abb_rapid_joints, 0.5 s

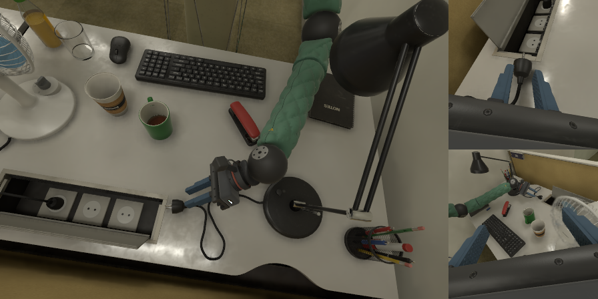R joints -3 49 38 138 -75 76 -16, 505 -390 1267, 53 76 -38, 81 -58 -4, 110. L joints 32 23 -28 76 -101 55 -86, 931 127 808, 40 -77 -50, -89 -18 -42, 29. Torso joints 762. Camera 1011 171 1350, -38 3 -92, -15 98 10
T_ROB_R: MoveAbsJ [-3.4,49.2,37.6,138.4,-74.9,75.8,-16.0], vmax, fine, tool0;
T_ROB_R: g_MoveTo 110.0;
T_ROB_L: MoveAbsJ [31.7,22.6,-28.3,75.6,-100.5,54.7,-86.1], vmax, fine, tool0;
T_ROB_L: g_MoveTo 29.0;
Set_torso [761.5];

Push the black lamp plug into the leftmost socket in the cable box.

T_ROB_R: MoveAbsJ [-3.3,49.2,37.5,138.4,-74.9,75.7,-15.9], vmax, fine, tool0;
T_ROB_L: MoveAbsJ [30.7,20.9,-28.0,72.6,-100.1,49.5,-96.1], vmax, fine, tool0;
T_ROB_L: g_MoveTo 17.7;
